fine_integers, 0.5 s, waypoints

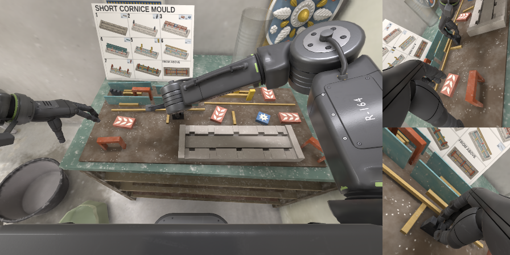R 504 51 785, 1 0 -100, 100 -1 1, 9, tips 13 26 105, 20 47 106, 5 48 106, -9 34 56, -18 33 50. L 368 313 879, 0 -1 -100, -71 70 0, 81, tips 13 10 103, 18 -89 104, 3 -90 105, -11 -90 102, -24 -88 86. Base. Head 0 56. Camera 124 2 1251, 56 0 -83, 0 -100 0
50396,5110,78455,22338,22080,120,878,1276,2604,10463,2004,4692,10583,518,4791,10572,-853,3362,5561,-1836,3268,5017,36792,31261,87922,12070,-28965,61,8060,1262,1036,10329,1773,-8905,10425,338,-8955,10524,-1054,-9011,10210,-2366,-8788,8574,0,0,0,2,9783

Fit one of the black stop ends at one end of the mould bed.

50390,5090,79073,22338,22081,118,0,1417,4198,9946,1809,3853,10261,524,4216,10249,-853,3362,5223,-1710,3269,4771,36798,31259,87917,12071,-28967,53,8060,1262,1036,10329,1773,-8905,10425,338,-8955,10525,-1055,-9011,10210,-2367,-8788,8574,-17,6,0,8,9774
